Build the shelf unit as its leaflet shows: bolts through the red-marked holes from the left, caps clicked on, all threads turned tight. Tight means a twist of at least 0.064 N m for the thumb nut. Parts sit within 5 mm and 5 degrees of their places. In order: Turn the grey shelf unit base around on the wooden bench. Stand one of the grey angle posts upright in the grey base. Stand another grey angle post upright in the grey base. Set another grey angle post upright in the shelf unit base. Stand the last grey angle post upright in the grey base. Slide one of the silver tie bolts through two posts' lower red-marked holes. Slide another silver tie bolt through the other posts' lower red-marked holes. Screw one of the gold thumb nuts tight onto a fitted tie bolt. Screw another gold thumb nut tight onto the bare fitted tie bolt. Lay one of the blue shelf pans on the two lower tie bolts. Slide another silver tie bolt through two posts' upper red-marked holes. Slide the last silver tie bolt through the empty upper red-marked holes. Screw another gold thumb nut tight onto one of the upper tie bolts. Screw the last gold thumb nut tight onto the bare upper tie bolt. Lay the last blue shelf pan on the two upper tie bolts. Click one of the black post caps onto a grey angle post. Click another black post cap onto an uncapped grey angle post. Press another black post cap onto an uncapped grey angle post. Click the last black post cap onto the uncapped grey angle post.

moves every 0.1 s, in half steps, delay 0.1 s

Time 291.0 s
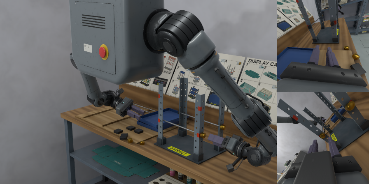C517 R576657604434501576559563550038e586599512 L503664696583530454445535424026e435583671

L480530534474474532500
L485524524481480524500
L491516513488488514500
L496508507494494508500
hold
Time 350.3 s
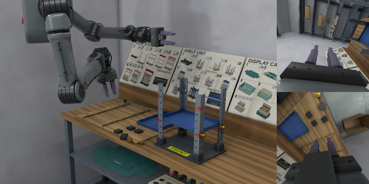C517 R465638703518598509410520461030e432607613 L543563695568500426500600499034e436569792

L500454500e509482505
L498478499e504492502
Le502498501
L500500500
hold
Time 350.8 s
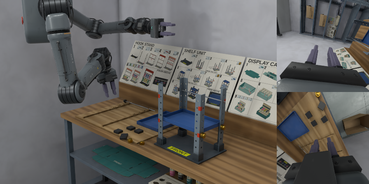C517 R465639703518598509410520461030e432607613 L543555694568500427499600499034e437565793

hold
hold
B503501502
B510505509
B520511518
B531517527
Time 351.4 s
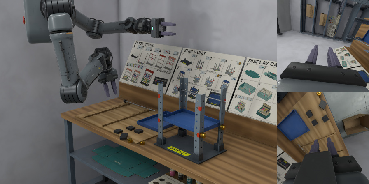C517 R467639706518598509411520460030e434607615 L545555699569500428499600499034e438565795

B539522534
B546526540
B551529545
B554531548
B554531549
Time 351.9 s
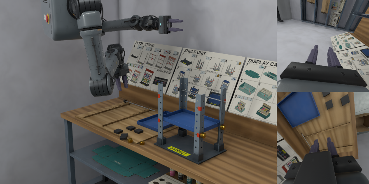C517 R481638737517598512418520447030e460607639 L559555741579500439499600499034e439565818

B553531548
B550529545
B546526541
B539522535
B531517527
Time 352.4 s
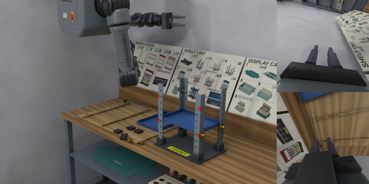C517 R491638774514598515428520433030e488607676 L567554792589500454500600499034e435565847

B521512519
B511506510
hold
hold
hold
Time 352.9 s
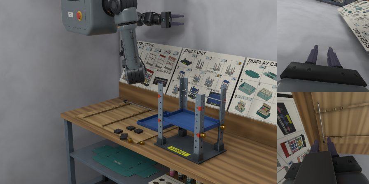C517 R492639784513598515431520430030e496607689 L568555806591500458500600499034e433565858

hold
hold
hold
R504514505499500502500
R510530512495502504500
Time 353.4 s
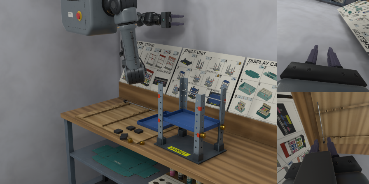C517 R493640785513598515431520430030e495607689 L568555806591500458500600499034e433565857

R518554521492504507500
R527574526491504509500
R532590526492504507500
R531596523493504505500
R521594516495504504500
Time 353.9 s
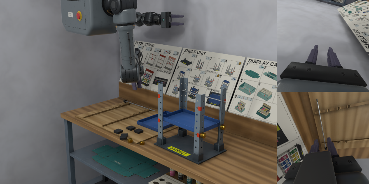C517 R500661791506600506428509431030e490607698 L568555806591500458500600499034e433565858

R510586507498502504500
R503566499
R502542501
R502520501
hold
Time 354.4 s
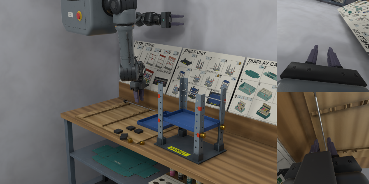C517 R501676792505600505427507432030e489607701 L568555806591500458500600499034e433565858

hold
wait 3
R498500499
R499500497
R499500497
hold
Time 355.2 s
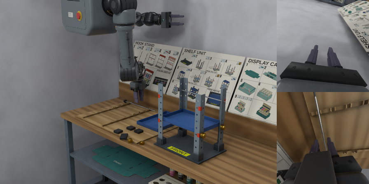C517 R501676792505600505427507432030e489607700 L568555806591500458500600499034e433565858

hold
R499512502
R499524502498500499500
R499528502
R501530503
R499528502
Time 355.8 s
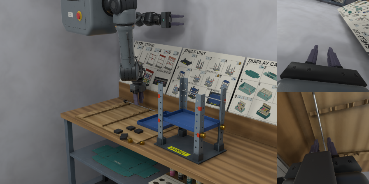C517 R501682792505600504427507432030e489606702 L568555806591500458500600499034e433565858

R499520502
R499510502
R500504500
hold
hold
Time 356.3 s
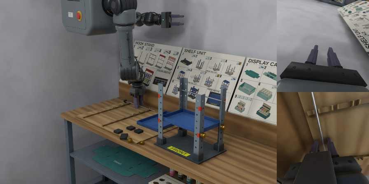C517 R501686792505600504427507432030e489606703 L568555806591500458500600499034e433565858

R500500500500500500470
hold
hold
hold
hold
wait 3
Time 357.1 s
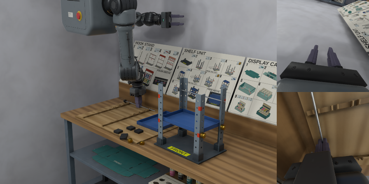C517 R500686792505600504427507432005e489606703 L568555806591500458500600499034e433565858

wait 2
R500482500 L495514502500504500508
R500460500 L489532503502508501500
R501438498 L482554504503510499500
R506422494 L478566504503510499500
R523420474501500498500 L478558504502508501500
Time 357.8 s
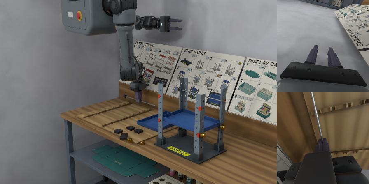C517 R501675792505600505427507432005e489607701 L565563807588500453500600500042e430566857

R541430456502502496500 L485536503
R541454456500502496500 L493518501501502498500
R528476468
R515490485501500498500
hold
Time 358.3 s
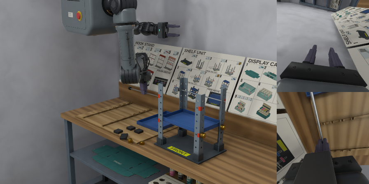C517 R509661783508599506427510433005e490607690 L562570808587500450500600501042e426569857

hold
R502500501
hold
hold
L501500498
hold
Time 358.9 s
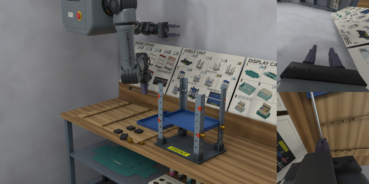C517 R510661783508599506427510433005e491607690 L562570808587500450500600501042e427569857

hold
hold
B497499497
B490498488
B480495475
B469493462
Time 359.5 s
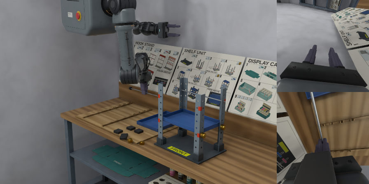C517 R509661781509599506426510434005e489607688 L562570805586500449500600501042e427569855

B460492451
B452491442
B446490435
B443489430
B441489427
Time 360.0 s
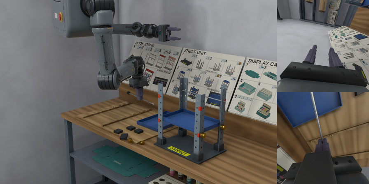C517 R501661749509599504414510449005e462607662 L557570762574500433501600501042e435569839

B440489427
B442490429
B445490433
B451491439
B458492448
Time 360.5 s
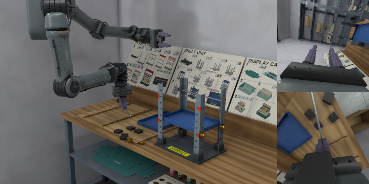C517 R476661706510599501403510477005e410607633 L534570701551500414501600501042e441569809

B467493459
L501498503 B476495470
B487497483
hold
hold
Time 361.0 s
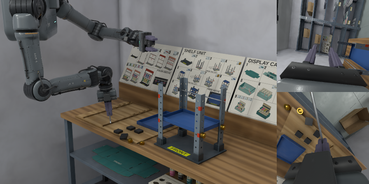C517 R463661691510599500401510489005e393607628 L520571680540500408501600501042e440569800

hold
hold
hold
hold
R502494488 L495516504500502500500
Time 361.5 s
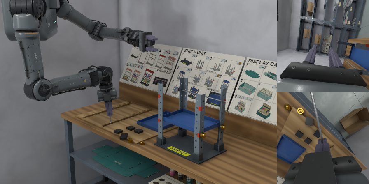C517 R464661691510599500401510489005e394607628 L520570680540500408501600501042e441569800

R504488471501500498500 L488534510500504500500
R507484447500502496500 L477560517501506498500
R513478428498502495500 L467582523503510499500
R520476411499502493500 L461596527502512501500
R524476407502504492500 L457600529500512500500e473514513
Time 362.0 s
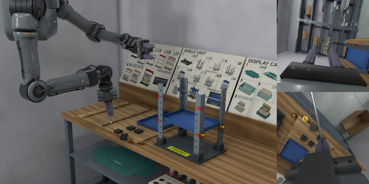C517 R466657680513599500401513490005e389607622 L515583684536501407501600502042e436572802

R531480412501504489500 L451602528501512498500
R535484426502504488500 L448600529501510498500
R533486450502502488500 L447598528500510500500
R525492475501502489500 L442598528499512502500
R516496491 L439596529499512502500
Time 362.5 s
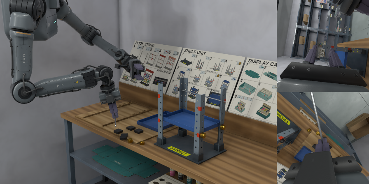C517 R474652659523597502403523493005e380607619 L502611692525501403502600502042e428577804

L437594525500512500500e483514498
L434590526500510500500e487512495
L432588525499510502500
L432584523498512504500
L437574521499512502500
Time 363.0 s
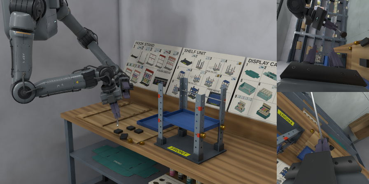C517 R476652658525597501403525494005e380606618 L484636700515501401501600501042e423581803

L453552516499510502500
L468532510499508502500
L485514503500506500500
hold
hold
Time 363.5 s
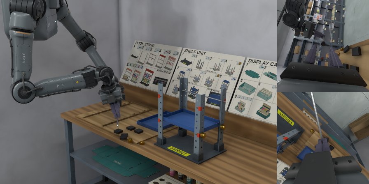C517 R476652658525597501403525494005e380606618 L472649703506500400500600500042e422584800

L500500500
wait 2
R502500501 L502500501
hold
L502500501
hold
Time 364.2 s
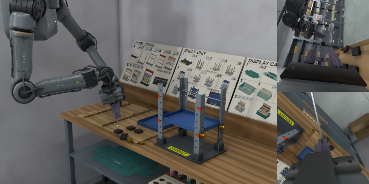C517 R476652658525597501403525494005e381607618 L472649704506500400500600500042e422584800

hold
L500500482500498500500
L499500463
R500500500 L500502453
L502502454
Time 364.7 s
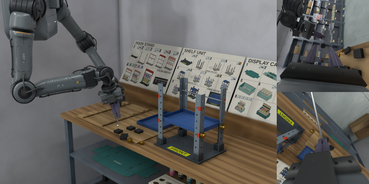C517 R476652658525597501403525494005e381607618 L472649698507500400500600500042e422586798

L504500459500498500500
L502500467
L500500482
hold
hold
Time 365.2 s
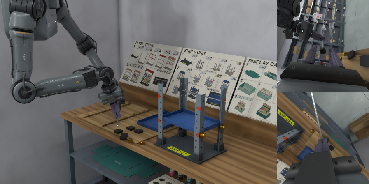C517 R476652658525597501403525494005e381607618 L473650690508500400500600500042e423588793

L500500500500500500460
L500500500500500500460
L500500500500500500460
hold
hold
L500500500500500500467
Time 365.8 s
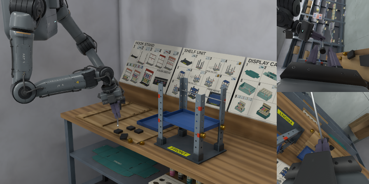C517 R476652658525597501403525494005e381607618 L473650690508500400500600500026e423588793

hold
hold
hold
hold
R500500500500500500525
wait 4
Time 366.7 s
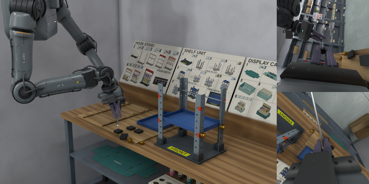C517 R476652658525597501403525494019e381607618 L473650690508500400500600500019e423588793

hold
R498490499
R494476499
R489458499
R482436500
